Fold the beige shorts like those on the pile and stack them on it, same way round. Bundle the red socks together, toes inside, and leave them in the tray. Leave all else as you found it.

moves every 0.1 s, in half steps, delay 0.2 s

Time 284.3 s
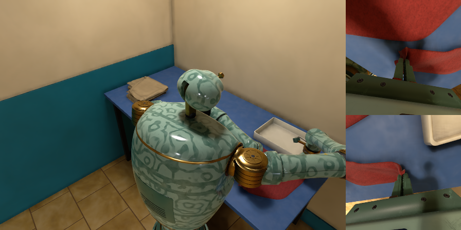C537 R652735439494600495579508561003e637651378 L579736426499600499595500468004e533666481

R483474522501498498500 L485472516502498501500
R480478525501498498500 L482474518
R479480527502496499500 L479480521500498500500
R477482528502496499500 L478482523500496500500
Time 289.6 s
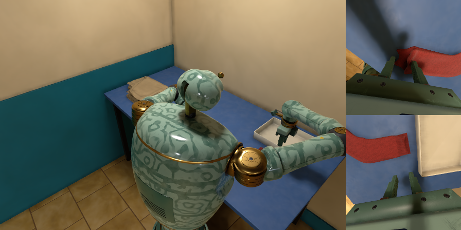C537 R632707458503600503573496569030e636637386 L540739459508600498597491479044e496666518

R523482444e503492449
R523488446497500503500e501494454
R521492452497502503500
R517494459
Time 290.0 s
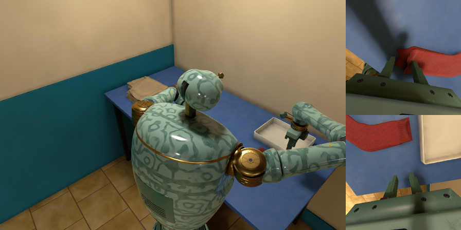C537 R637704446501600501574498567030e636635375 L540739459508600498597492479044e496666518

R508498475
R503498490
hold
hold
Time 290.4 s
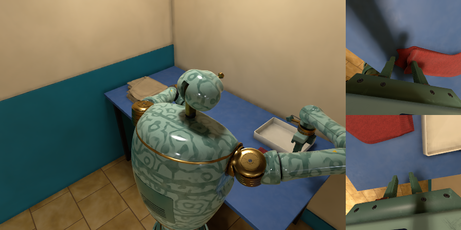C537 R639703441500600501574499567030e636636370 L540739458508600498597492479044e496666518

hold
hold
hold
L499500498
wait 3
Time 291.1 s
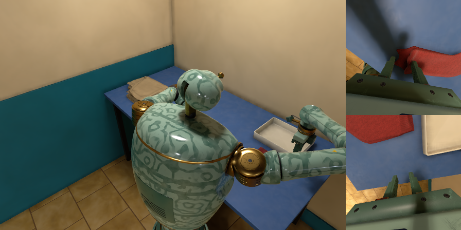C537 R639703441500600500574500567030e636636370 L540739458508600498597492479044e496666518

L504498499500500500516
L509496499
L511496497501500502500
L509498499
L507508498
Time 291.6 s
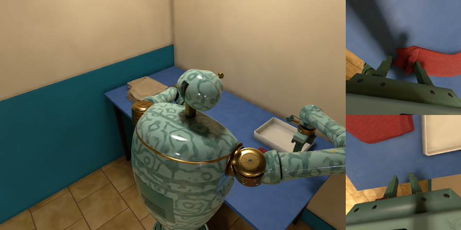C537 R639703441500600500574500567030e636636370 L541739458508600498597492479060e498665517

L502516499
L500518500
L500514500
L500512500
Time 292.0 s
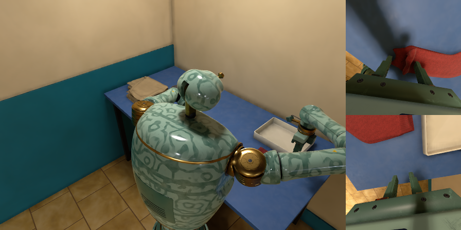C537 R639703441500600500574500567030e636636370 L542741458507600499598493479060e499667516

L498510499
L498506499
hold
hold
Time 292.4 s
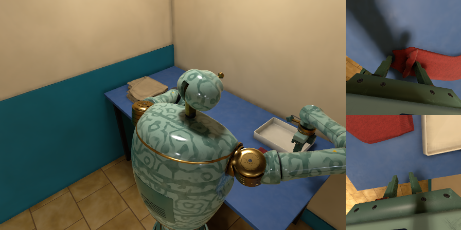C537 R639703441500600500574500567030e636636370 L542744458507600499598493479060e498669516

hold
L500500500
L500502500
L500504500
hold
L498502499
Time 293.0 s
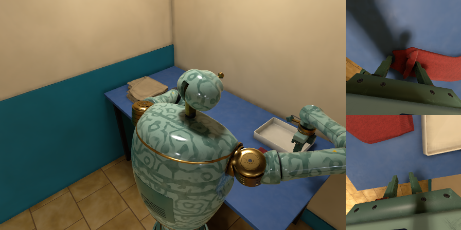C537 R639703441500600500574500567030e636636370 L542744458507600499598493479060e498669516

L498504499
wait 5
L501502498501500498497
L502502499499500496500
L504502499498500493497
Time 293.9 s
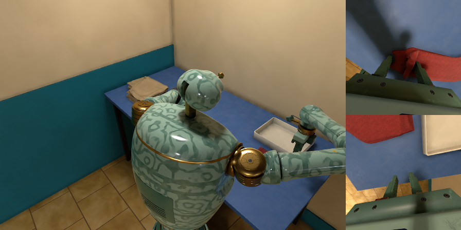C537 R639703441500600500574500567030e636636370 L542745458507600499598493479060e498669516

L504502499
L507502498499500496497
L509502497
L507502496499500496497
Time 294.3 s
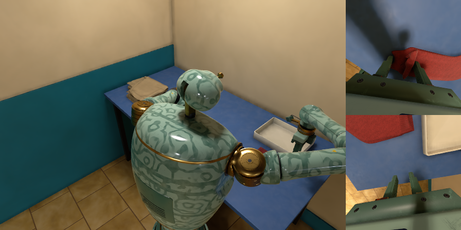C537 R639703441500600500574499567030e636636370 L542744458509600498597490479053e497670516

L507502496
L507502498499500496497
L507502498
L505500497499500496497
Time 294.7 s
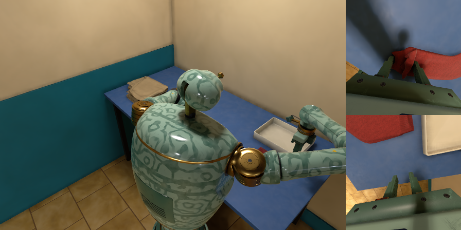C537 R639703441500600500574499567030e636636370 L544744458511599498597489479050e498670516

L507502498
L505502497499500496497
L507502498499498496500
L507500498498498493497
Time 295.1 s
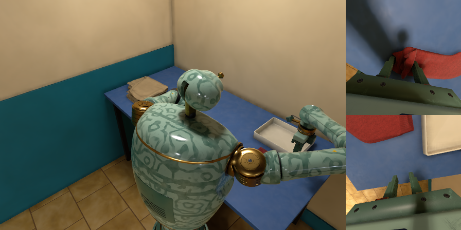C537 R639703441500600500574500567030e636636370 L544744458512599498597488479045e498670516

L507500496498500493500
L505502497498500493497
L507502498498500493500
L507500498498500493497
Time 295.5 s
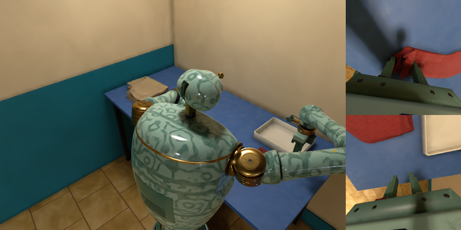C537 R639703441500600500574500567030e636636370 L546744457515599497597484479040e497671516

L507502498499500491500
L505500497499500491497
L505502497499498491500
L507502498497498489497
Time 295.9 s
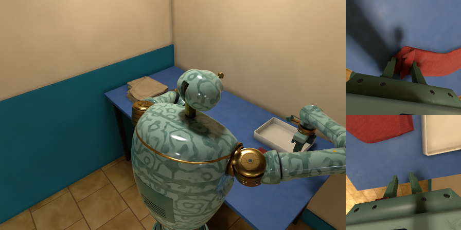C537 R639703441500600500574500567030e636636370 L546744457520598496596480479035e495672517

L507502498498500487500
L504500499499500489497
hold
L502502499499500498497
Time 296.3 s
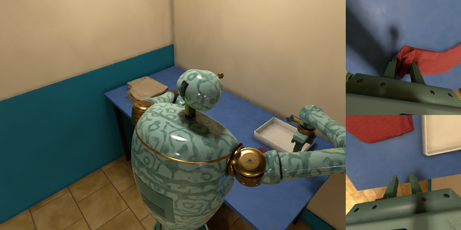C537 R639703441500600500574499567030e636636370 L547743457527596495594473479030e492674517

hold
L501500498498500499497
hold
L500500500501500498497
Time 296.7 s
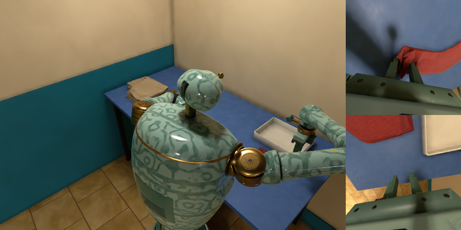C537 R639703441500600500574500567030e636636370 L547743457527596494594472479025e491674517

hold
L498500499500500500497
hold
L500500500500500500497
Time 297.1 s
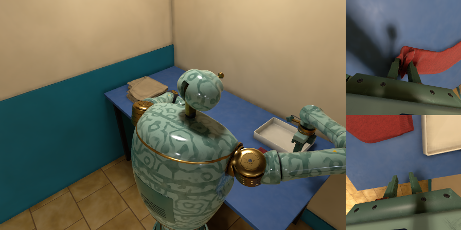C537 R639703441500600500574500567030e636636370 L548744457528596494594471480019e491675517

hold
L500498500500500500497
hold
L500500500500500500497
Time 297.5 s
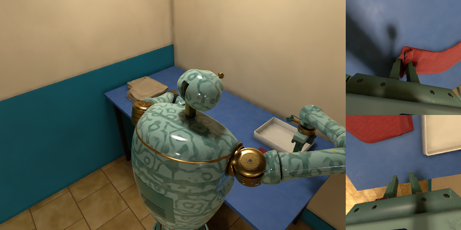C537 R639703441500600500574500567030e636636370 L548744457528596494594472480013e491675517

L498500499
L498500499500500500497
hold
hold
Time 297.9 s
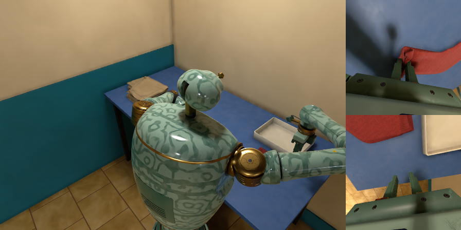C537 R639703441500600500574500567030e636636370 L548744457528596494594472480008e491675517

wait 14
L501500498500500500497
hold
hold
L498498499
L498498499500500500497
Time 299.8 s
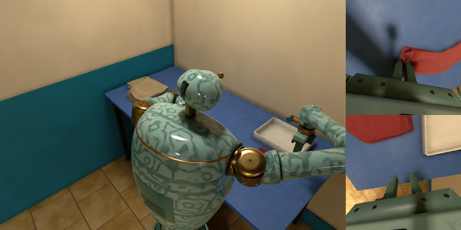C537 R639703441500600500574500567030e636636370 L548744457528596494594472480007e491675517

L500498500
L502492501501500504500
L502484499503500509500
L502478499504498514500
L505476497503498518500
L507476496502500520500
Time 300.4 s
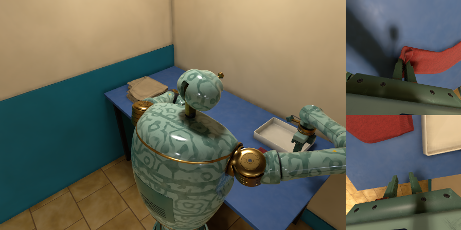C537 R639703441500600500574500567030e636636370 L548742457525597495595475479007e493672517

L509478497504500520500
L513478498506500523500
L518478497505500525500
L520480496505500525500
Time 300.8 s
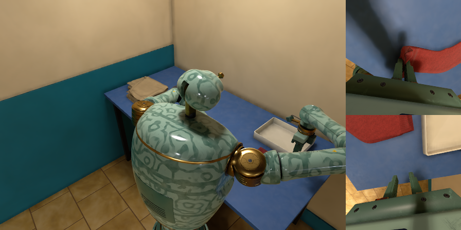C537 R639703441500600500574500567030e636636370 L549738456512599498597488480007e502665515

L521482494505500525500
L521486494504500526500
L523490494504500526500
L525494495505500525500
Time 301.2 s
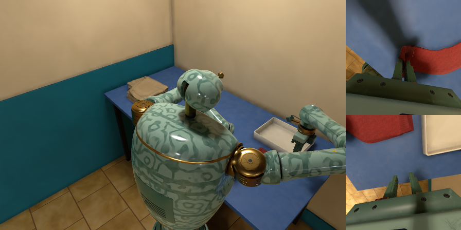C537 R639703441500600500574500567030e636636370 L554733455492600502598508480007e515657507

L525498493506500523500
L523500492504500522500
L521502494504500522500
L520506496504500520500
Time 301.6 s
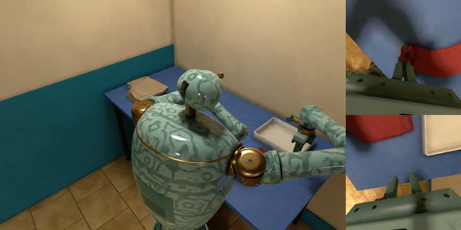C537 R639703441500600500574500567030e636636370 L558732455476597505595524480007e523656500

L518506495505500518500
L516506496504500514500
L513506498503500511500e516520469
L509504499
